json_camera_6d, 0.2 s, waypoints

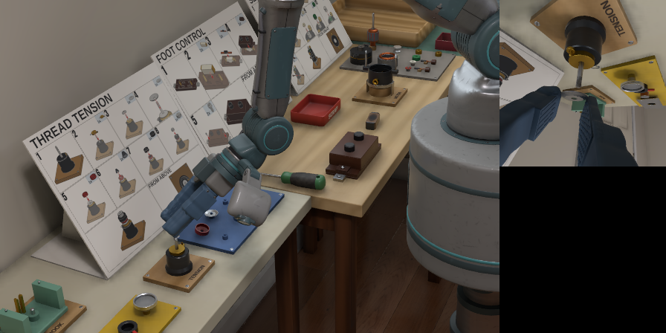R -141 110 1517, -70 71 5, 28 33 -90, 25. Camera 915, -5 -88 -47
{"arm": {"position": [-0.141, 0.110, 1.517], "rotation": [0.658, 0.618, 0.431, 0.278, 0.333, -0.901], "gripper": 0.025}}

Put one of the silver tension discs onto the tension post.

{"arm": {"position": [-0.142, 0.117, 1.518], "rotation": [0.658, 0.618, 0.431, 0.278, 0.334, -0.901], "gripper": 0.019}}
